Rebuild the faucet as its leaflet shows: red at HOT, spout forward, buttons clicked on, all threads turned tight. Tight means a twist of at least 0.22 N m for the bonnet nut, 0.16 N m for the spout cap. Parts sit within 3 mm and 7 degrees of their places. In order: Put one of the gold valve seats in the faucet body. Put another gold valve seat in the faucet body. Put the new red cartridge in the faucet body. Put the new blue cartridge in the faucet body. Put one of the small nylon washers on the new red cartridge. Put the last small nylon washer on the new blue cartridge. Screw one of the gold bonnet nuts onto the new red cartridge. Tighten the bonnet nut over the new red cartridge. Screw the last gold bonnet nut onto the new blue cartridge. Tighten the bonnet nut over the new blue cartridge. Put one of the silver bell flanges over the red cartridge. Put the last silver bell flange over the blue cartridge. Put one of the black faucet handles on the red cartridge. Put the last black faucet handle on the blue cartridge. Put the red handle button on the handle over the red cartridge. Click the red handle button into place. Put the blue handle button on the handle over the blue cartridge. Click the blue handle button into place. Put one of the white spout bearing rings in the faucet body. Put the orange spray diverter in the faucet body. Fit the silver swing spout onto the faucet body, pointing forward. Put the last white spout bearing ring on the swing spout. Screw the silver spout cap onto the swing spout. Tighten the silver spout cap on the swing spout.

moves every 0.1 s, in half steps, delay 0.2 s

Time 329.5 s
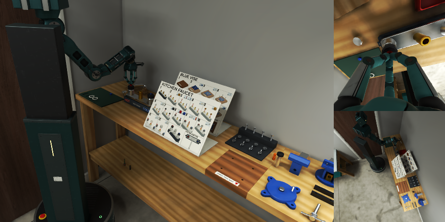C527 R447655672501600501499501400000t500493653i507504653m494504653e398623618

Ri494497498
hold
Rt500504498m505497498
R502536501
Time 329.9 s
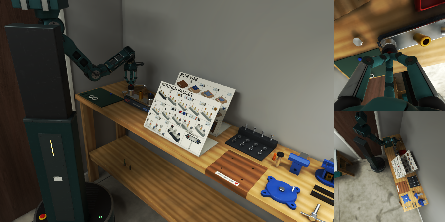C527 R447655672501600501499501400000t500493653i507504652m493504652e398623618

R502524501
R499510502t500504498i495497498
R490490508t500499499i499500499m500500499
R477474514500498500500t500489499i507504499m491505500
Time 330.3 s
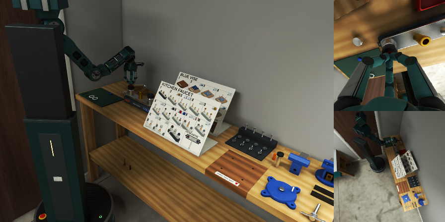C527 R447655672501600501499501400000t500493653i507504653m493504652e398623618

R453478525500494500500t500484500i512507500m486508500
R431498534500490500500t500485500i512507500
R421524542500486500500t500492501
R420546546500486500500t500498500
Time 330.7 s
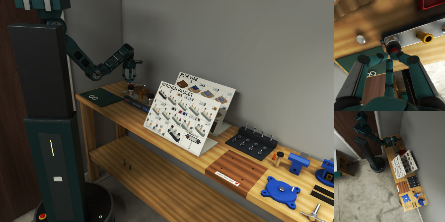C527 R441652676500600500502500400019t500481652i514508652m485509652e394624620

R426564545500488500500
R431572541500488500500
R432574540502488501500m501500500
R430570538502488501500t500501500
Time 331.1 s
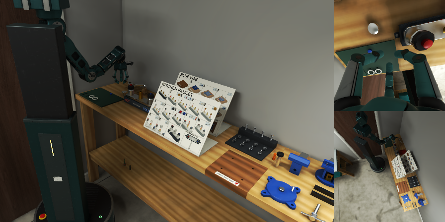C527 R424662685500600500511499401031t500476653i520511652m479512653e385628621

R433564538502490501500
R441558533500490500500
R460546525
R479532515503496499500
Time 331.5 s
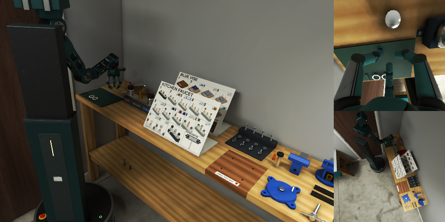C527 R410677693500600500519500402030t500477653i520512652m480512653e378629621

R491520506
R498512499
R501506498
R500504500
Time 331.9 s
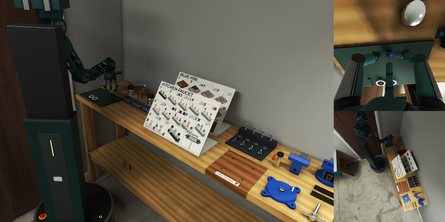C527 R406683696500600500522500402030t500477653i520512652m480512653e377630621

hold
hold
hold
R498512499
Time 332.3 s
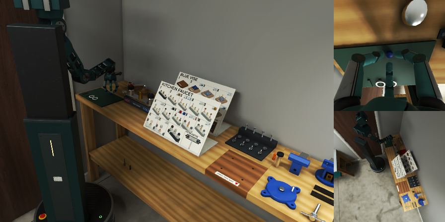C527 R406684696500600500522500402030t500477653i520512652m480512653e377630621

R498524499
R498526499
R497520501
hold
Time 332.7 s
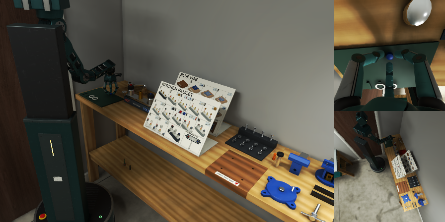C527 R405688696500600500522500402030t500477653i520512652m480512653e377630621

R500504500
hold
hold
Rt500505500i496498500m504498500
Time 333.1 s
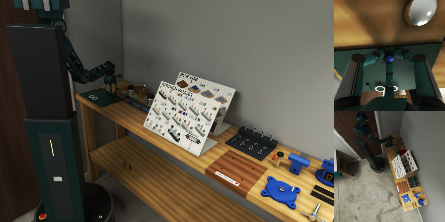C527 R405688696500600501522501402029t500477652i520512652m480511652e377630621

hold
Rt500505500
Rt500505500i496498500m504498500
Rt500505500i496498500m504498500
Rt500505500i496498500m504498500
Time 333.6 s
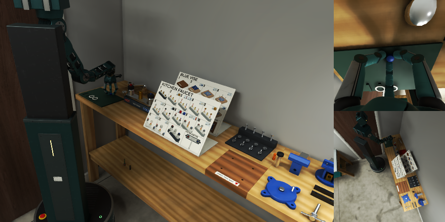C527 R405689696500600501522501402020t500482652i517510652m484509652e377630621

Rt500503500i501500500m499500500
Rt500507496i491495495m509495495
Rt500513492i482490489m518490489
Rt500518489i475486484m524486484
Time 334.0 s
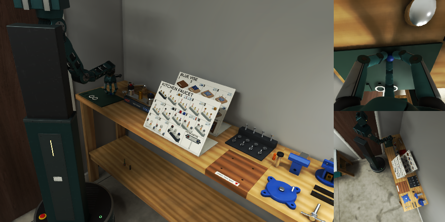C527 R405688696500600501522501402016t500486653i516509653m485509653e377630621

hold
Rt500516491
Ri477487485
hold
